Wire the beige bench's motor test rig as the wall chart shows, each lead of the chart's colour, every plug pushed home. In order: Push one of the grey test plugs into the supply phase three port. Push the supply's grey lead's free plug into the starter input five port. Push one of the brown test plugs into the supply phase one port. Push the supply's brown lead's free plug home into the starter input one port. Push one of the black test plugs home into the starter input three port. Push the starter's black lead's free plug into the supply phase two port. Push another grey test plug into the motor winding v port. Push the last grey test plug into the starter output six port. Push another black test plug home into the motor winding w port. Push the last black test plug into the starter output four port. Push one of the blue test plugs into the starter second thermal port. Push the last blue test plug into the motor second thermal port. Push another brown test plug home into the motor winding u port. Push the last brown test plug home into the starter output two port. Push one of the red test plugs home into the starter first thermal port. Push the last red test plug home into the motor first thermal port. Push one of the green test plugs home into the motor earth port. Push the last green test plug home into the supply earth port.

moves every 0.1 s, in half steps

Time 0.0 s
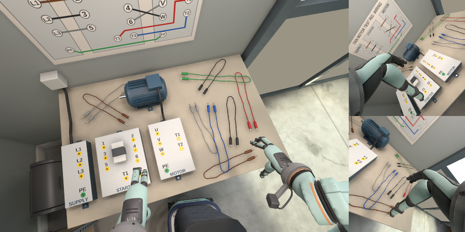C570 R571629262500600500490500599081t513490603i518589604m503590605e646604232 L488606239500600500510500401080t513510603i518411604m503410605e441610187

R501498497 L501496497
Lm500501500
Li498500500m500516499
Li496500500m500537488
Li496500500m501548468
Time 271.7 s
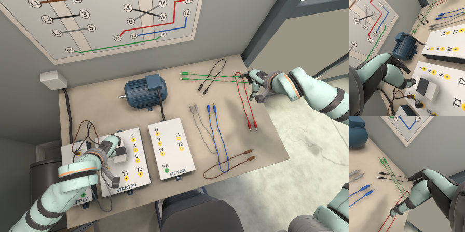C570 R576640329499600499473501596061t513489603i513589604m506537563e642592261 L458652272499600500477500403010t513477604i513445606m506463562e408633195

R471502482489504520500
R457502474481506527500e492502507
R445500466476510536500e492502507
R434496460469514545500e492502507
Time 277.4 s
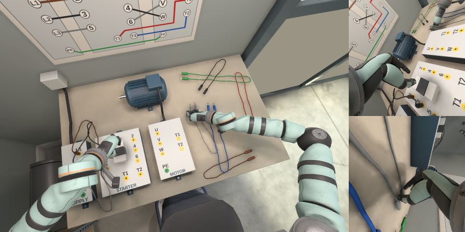C570 R532693324484570569403500477009t512524604i513554605m506537562e625634277 L458652272499600500477500403010t513477604i513445606m506463562e408633195

hold
Rt500502500i500498500
Rt500505500i500496500
hold
Rt501504500i501495500
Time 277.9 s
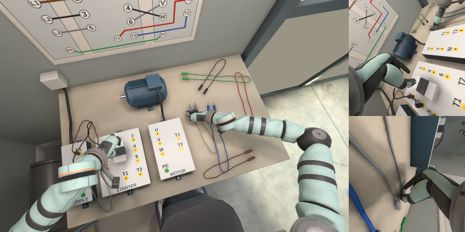C570 R532693324484570569403500477005t512527604i513553606m506537562e625634277 L458652272499600500477500403010t513477604i513445606m506463562e408633195

Rt501504500i501494500
Rt500504500i501494500
Rt500501500i500497499
Rt501511496i502487495m500500499
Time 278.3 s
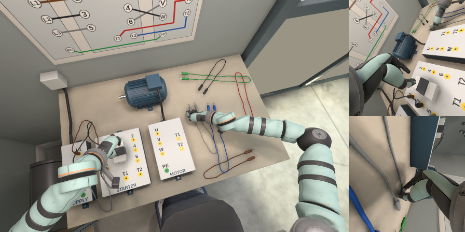C570 R532693324484570569403500477003t513529605i513551606m506537562e625634277 L458652272499600500477500403010t513477604i513445606m506463562e408633195

Rt503521491i505477489m500500497
Rt504528486i506471485
Ri506472485m500500497
Rm500500497
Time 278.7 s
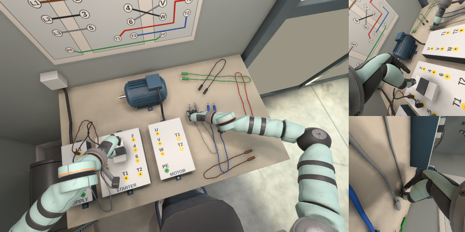C570 R532693324484570569403500477000t513531604i513550605m506537559e625634277 L458652272499600500477500403010t513477604i513445606m506463562e408633195

Rt503526487
Ri506471485m500500497
hold
hold
Rm500500498
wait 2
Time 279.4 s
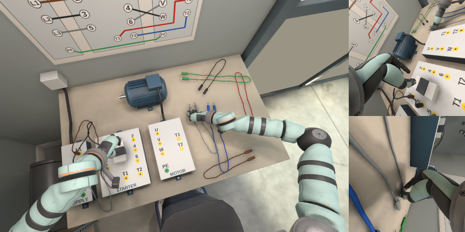C570 R532693324484570569403500477000t513531604i513550606m506537554e625634277 L458652272499600500477500403010t513477604i513445606m506463562e408633195

R502488499m500501498
R502474499
R501460497t502520491i504477489
R500454496497504499500t502512496i503485494
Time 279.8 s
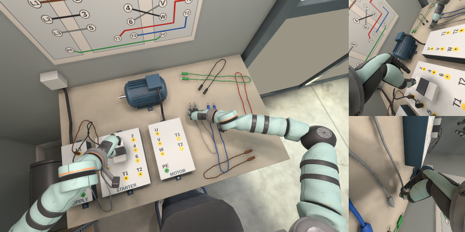C570 R532687324485571569402500478000t513531604i514550606m506538553e626631277 L458652272499600500477500403010t513477604i513445606m506463562e408633195

R495444493486512497500t501511496
R491436493477522496500
R485432489469530498500i501486495
R481428484462536498500t502513496
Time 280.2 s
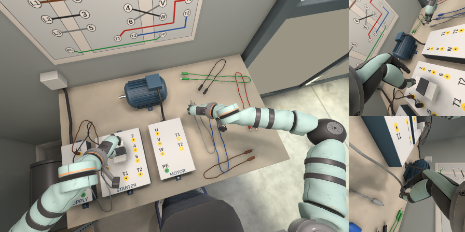C570 R530674322498583555400500496001t513530604i514549606m506538553e623619279 L458652272499600500477500403010t513477604i513445606m506463562e408633195

R480426482461538501500
R479430480460538503500t502516494i502483493
R478436477459538506500t502513495i502486495e466448505
R476440473461540510500
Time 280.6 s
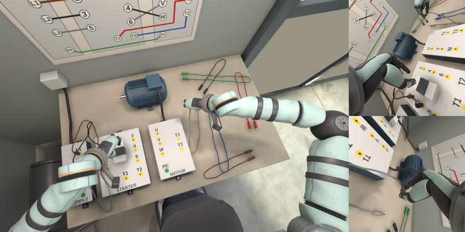C570 R525660316507596527403500526001t513530604i513549606m506538553e615607281 L458652272499600500477500403010t513477604i513445606m506463562e408633195

R472450468462540513500
R468460463461538516500
R466472460463538520500t502516494i503484493
R465480456466540523500t503519493i504481492
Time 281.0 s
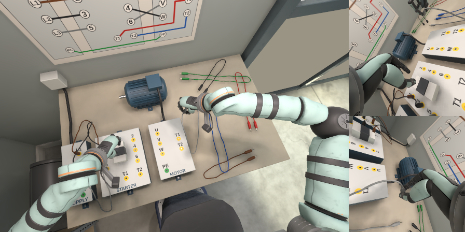C570 R517653307498600497416500554001t513530604i513549606m506538553e610601281 L458652272499600500477500403010t513477604i513445606m506463562e408633195

R464490454467540524500t503522491i504478490
R463496452468538526500t504524489i505476488
R462500451471538529500t504527487i506474486
R462502449474540532500t504528486i506473485
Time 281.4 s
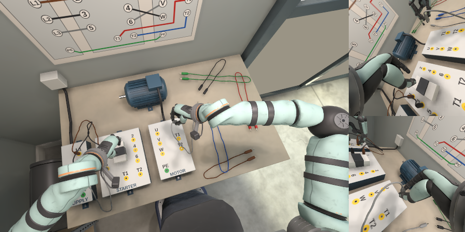C570 R507653296474594478436500577000t513530604i513549605m506538553e608601282 L458652272499600500477500403010t513477604i513445606m506463562e408633195

R462506449475540534500
R463514446477538533500
R465526447481536534500
R468536455486534534500
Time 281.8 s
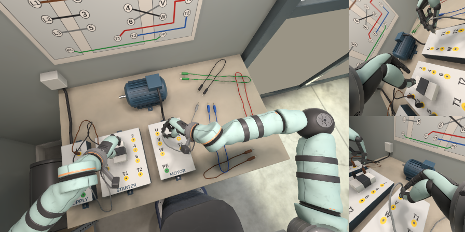C570 R498657285445580476460500592000t513530604i513549605m506538553e606610284 L458652272499600500477500403010t513477604i513445606m506463562e408633195

R481544469489530531500
R492548481492522523500
R499548492496512512500t503524489i505475488
R503542497t502517493i503482492
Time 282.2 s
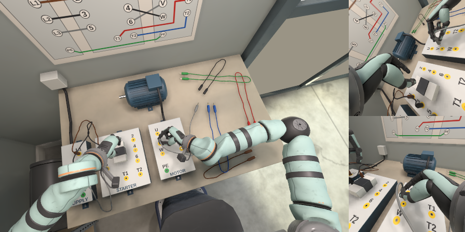C570 R496668282432570481473500596000t513530604i513549606m506538553e604628284 L458652272499600500477500403010t513477604i513445606m506463562e408633195

R503524497t502512496i502487495
hold
R502498499t504512496i497486494
Rt505513496i501487495
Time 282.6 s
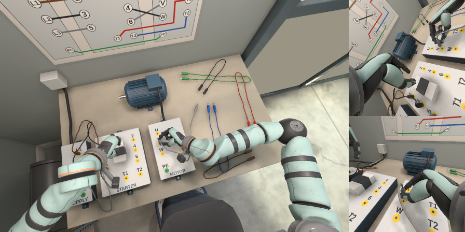C570 R496670282432570480472500596002t512529604i513549605m506538553e604632283 L458652272499600500477500403010t513477604i513445606m506463562e408633195

hold
hold
R502496499
hold
R503496501
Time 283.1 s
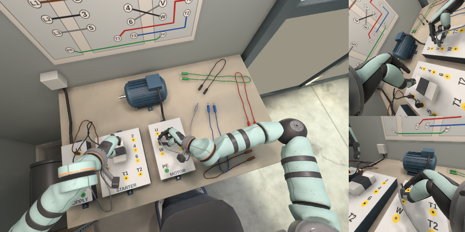C570 R495670282432571480472500596002t514529604i515549606m506538553e604631283 L458652272499600500477500403010t513477604i513445606m506463562e408633195

hold
R504496498
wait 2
R501498497
R500500494497500497500e493488503
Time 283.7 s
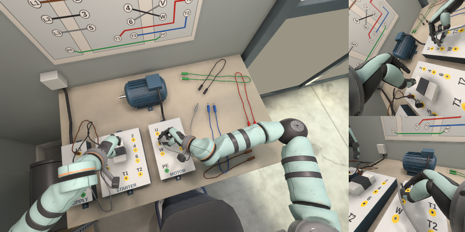C570 R496670282432571481472500596002t514529604i515549606m506538553e604631283 L458652272499600500477500403010t513477604i513445606m506463562e408633195

R499502492493500494500
R500500494493500494500
R501502497
R504504500
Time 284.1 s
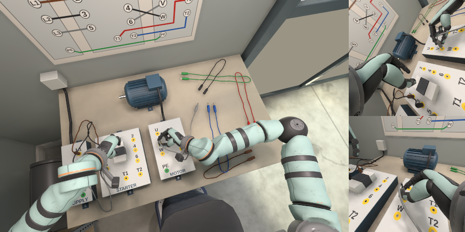C570 R495671281434572478473505596002t514529604i515549606m506538553e603629284 L458652272499600500477500403010t513477604i513445606m506463562e408633195

R505506502
R505506502
R504506498
R501504497
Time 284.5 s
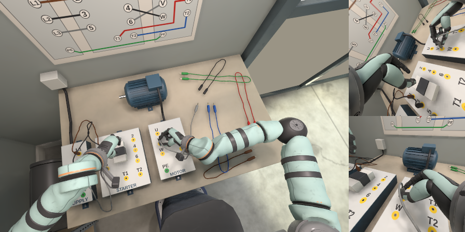C570 R496673282434572478472505596002t514529604i515549606m506538553e603630284 L458652272499600500477500403010t513477604i513445606m506463562e408633195

hold
hold
hold
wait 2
R501502497t503516494i501485494
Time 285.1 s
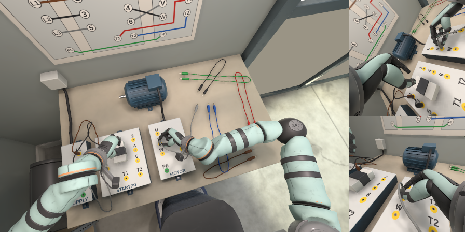C570 R496673282434572478473505596002t514529604i515549606m506538553e603631284 L458652272499600500477500403010t513477604i513445606m506463562e408633195

R501506497t504519492i502482492
R502508499t504523489i503478489
R502510499t504527487i505474487
R503510497t504530484i506471484
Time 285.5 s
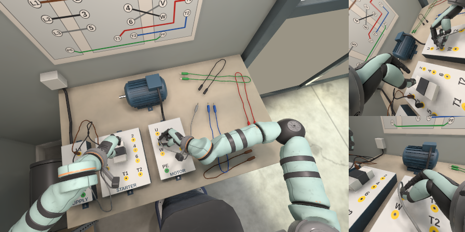C570 R496675282434572478472504596000t516530604i513549605m506538553e603632283 L458652272499600500477500403010t513477604i513445606m506463562e408633195

R502510495t504533481i507468481
R502512495t504536478i508466478
R502514495t504537476i508464475
hold
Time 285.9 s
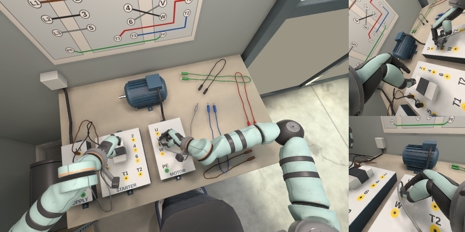C570 R496676282434572478473504596000t516531604i514549605m506538553e603634283 L458652272499600500477500403010t513477604i513445606m506463562e408633195

hold
R502504495
R502500495
hold
hold
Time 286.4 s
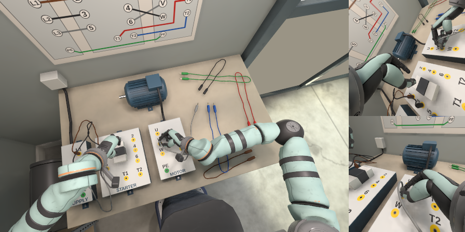C570 R496676282434572478473504596000t516531604i514549605m506538553e603634283 L458652272499600500477500403010t513477604i513445606m506463562e408633195

hold
hold
hold
R503500497t501520491i503479490 L484496493
R503498497t501500500i500499500 L467496488500502500500
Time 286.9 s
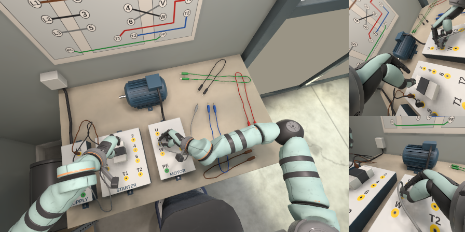C570 R496676282434572478473504596000t515531604i514549605m506538553e603634283 L456652271499600500477500403010t513477604i513445606m506463562e408633194

Rt500499500i500501500 L460496486500510500500
Rt500499500i499501500 L460496486500520500500
Rt500498499i499501499 L464498487500534500500e499518477
R504496498i499501499 L467498488500546500500e503526486
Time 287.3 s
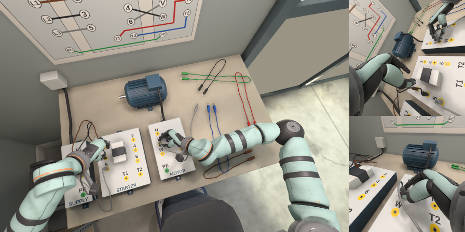C570 R496676281434572478473505596004t516529604i514552606m506538553e603634283 L447652268500600500462500407010t513477604i513445606m506463562e407634186

R513484501t499494500i499504499m500499504 L468496489500548500500
R525470507501500497500t498495501m500500505 L467496488500544500500
R534462514503494490500m500500505 L459496484500530500500
R539464521506486482500i500500501m499500504e523426504 L452496483501516502500
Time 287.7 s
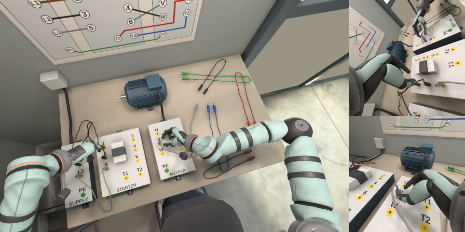C570 R500671283437574477471505596010t514524604i513556605m506537557e607627283 L439652266501600500436501424010t513477604i513445606m506463562e407636184

R543474530511478474500t499500500i500499500m499500503e520414501 L467498488
R544484538515472463500t499500500
R543490543518470460500m500500502 L501496497498500501500
R542496544523468460500m500500502
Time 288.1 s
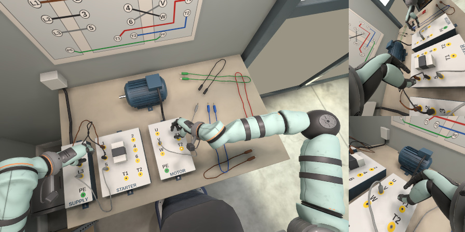C570 R510668291462590476454504589010t513523604i513555605m505537560e610609283 L434652264500600500433501425010t513477604i513445606m506463562e407636182

R538500541525466462500
R536502539527466461500
R535506538532468461500m500500501
R536508535533468465500
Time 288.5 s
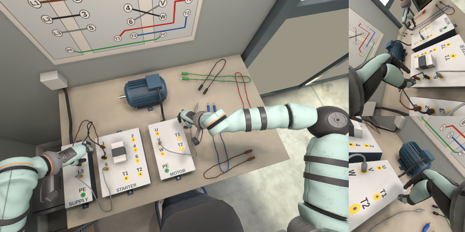C570 R519670301495599491434503575010t513523604i513555605m505537561e608601282 L434652264500600500433500425010t513477604i513445606m506463562e406636182

R536508535535466469500
R537510537537466470500
R539514536539468473500m500500501
R539516536540468475500
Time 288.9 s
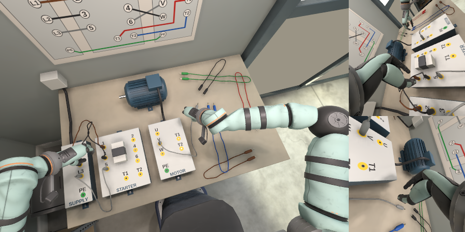C570 R527673311516597520417501556010t513523604i513555605m505537562e608601282 L434652264500600500433500425010t513477604i513445606m506463562e406636182

R538524534540468477500
R534532531538470482500
R528538527531476487500
R521542524524482490500
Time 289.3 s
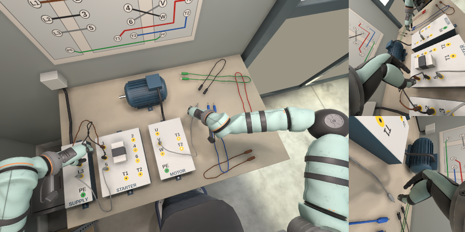C570 R535680319521584550407501537010t513523604i513555605m505537562e613607282 L434652264500600500433500425010t513477604i513445606m506463562e407636182

R513542521514490497500e502534504
R509536516
R505520507502500499500
hold
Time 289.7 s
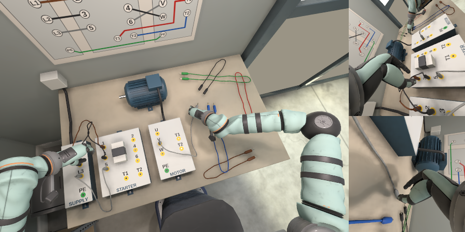C570 R536687323520580556406501533010t513523604i513555605m505537562e613613282 L434652265500600500433500425010t513477604i513445606m506463562e406636182

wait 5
L504498498
hold
hold
hold
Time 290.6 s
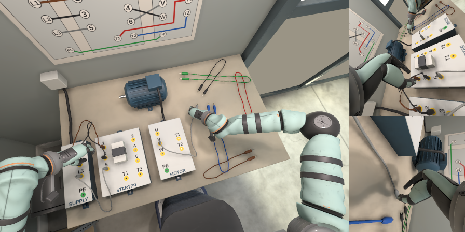C570 R536687323521580556406501533010t513523604i513555605m505537562e613613282 L434652264500600500433500425010t513477604i513445606m506463562e407636182

R504508505
R506518510501498502500
R506518510
R506516508
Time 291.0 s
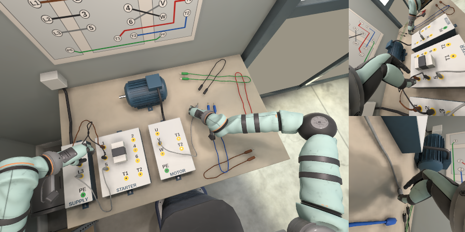C570 R537691325520580557405500532010t513523604i513555605m505537562e613616283 L434652265500600500433500425010t513477604i513445606m506463562e407636182

R503512507
R503510503
hold
R502500499
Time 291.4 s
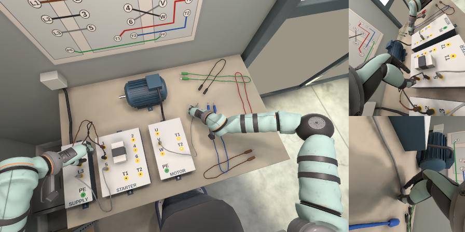C570 R537693326519580557405500532010t512523604i513555605m505537562e613618283 L434652264500600500433500425010t513477604i513445606m506463562e407636182

Rt501505499i501496499m500500499
Rt501512497i501489497m500500497
Rt502520493i503481493
Rt503524490i504477490m500500497
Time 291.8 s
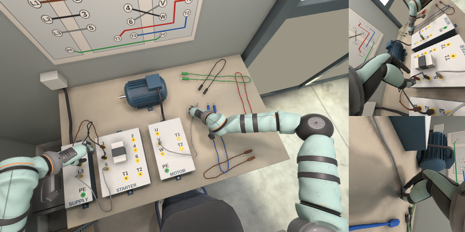C570 R537693326519580557405500532001t513530603i513550604m505537560e612618283 L434652265500600500433500425010t513477604i513445606m506463562e407636183

Rt503523490i504478490m500500497
hold
Rt503523489i504478489m500500497
Ri504477488
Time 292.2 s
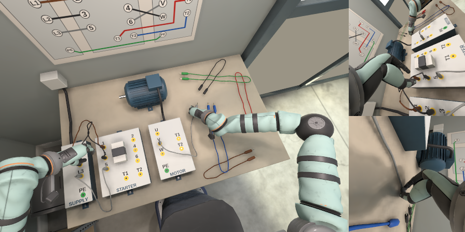C570 R537693326519580557405500532000t512531603i514550604m505537557e613618283 L434652264500600500433500425010t513477604i513445606m506463562e407636182

Rm500500498
Rm500500498
hold
Rm500500498
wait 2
R503486497
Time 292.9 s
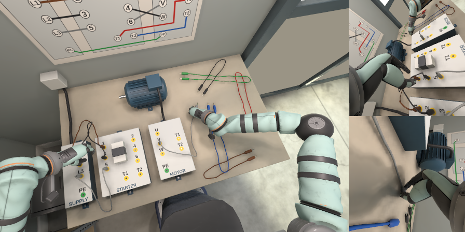C570 R537693326519580557405500532000t512531603i514550604m505537553e613618283 L434652264500600500433500425010t513477604i513445606m506463562e407636183

R501474497
R502460499t503516494i502483493m500501499
R501452497496502502500t502509498i501490497
R495440493489506505500t502508498i501491497e498448496
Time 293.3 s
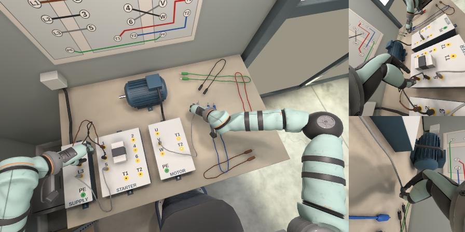C570 R537684326519581555406500533001t513530604i513550604m505538553e614612282 L434652265500600500433500425010t513477604i513445606m506463562e407636182

R489428489481510508500t502509497i502491497e493436494
R485416485474512511500e489426489 L502496499
R478406479469514513500t502514495i502486495
R468408470466518516500t502517494i503483494
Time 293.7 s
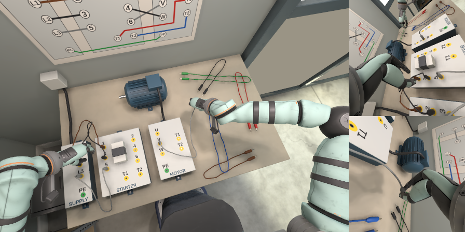C570 R532666322516592535410500543001t513530604i513550604m505538552e612597280 L434652265500600500433500425010t513477604i513445606m506463562e406636183

R458418461463518520500t502520492i503481492
R448436452461518520500t502518493i503482493
R442454444462520522500t503519492i501481491
R438470439464520523500t505516494i499483492
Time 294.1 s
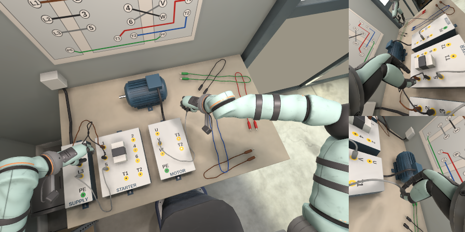C570 R520654310504600506417500556000t510531604i514549605m505538552e607588278 L434652265500600500433500425010t513477604i513445606m506463562e407636183

R437480437465520525500t506519492i500481491
R437488435464518528500t506522490i504479490
R436494433466518529500t506525488i504476488e470504506
R436496433467520531500t506526487i504475486
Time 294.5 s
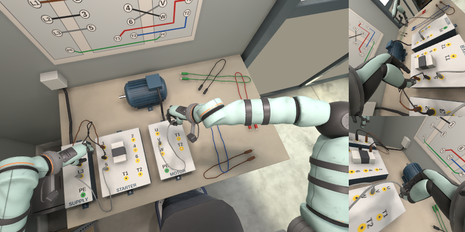C570 R504652295482596481426500567000t512530604i514549605m505538552e601588279 L434652265500600500433500425010t513477604i513445606m506463562e407636183

R436498433467520531500i504475487
R436502433470518532500i505476487
R435504431472518533500
R434506430472518533500
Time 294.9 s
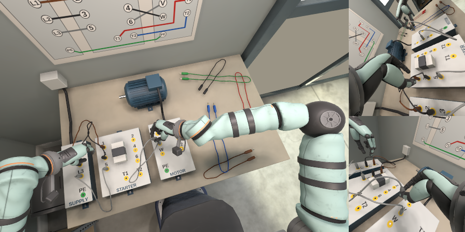C570 R488653279457583464436500577000t514531604i513549605m505538552e594593281 L434652265500600500433500425010t513477604i513445606m506463562e407636183

R435510431475518534500
R439522434479518532500
R449534443480516530500
R467546462484514524500
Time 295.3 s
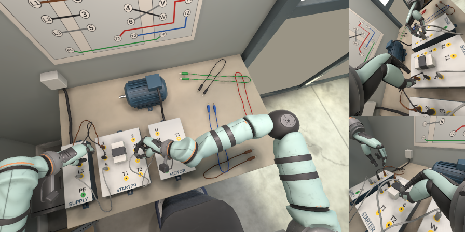C570 R475659266436565458446501584000t514531604i513549605m505538552e586617285 L434652265500600500433500425010t513477604i513445606m506463562e407636183

R485554478490510517500
R496552491496504510500t502525488i505475487
R501542497t501519492i503481491
R504524498t500511496i502488495e500520496
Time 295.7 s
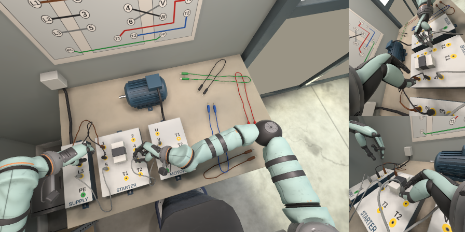C570 R473669264431559458449500586000t513531604i516549605m505538552e586635283 L434652265500600500433500425010t513477604i513445606m506463562e407636183

Rt501510497i501489496e497502499
hold
Rt503511496
hold
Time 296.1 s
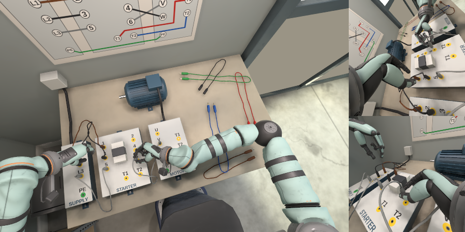C570 R473669264431559459449500586002t513530604i514549605m505538552e586635283 L434652265500600500433500425010t513477604i513445606m506463562e407636183

hold
hold
hold
hold
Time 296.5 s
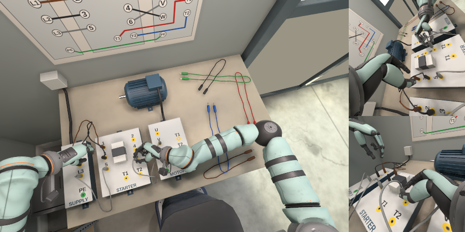C570 R473669264431559459449500586002t513530604i514550605m505538552e586635283 L434652265500600500433500425010t513477604i513445606m506463562e407636183

R501498497
R500502496498500501500
R500506494496502500500
R500506496
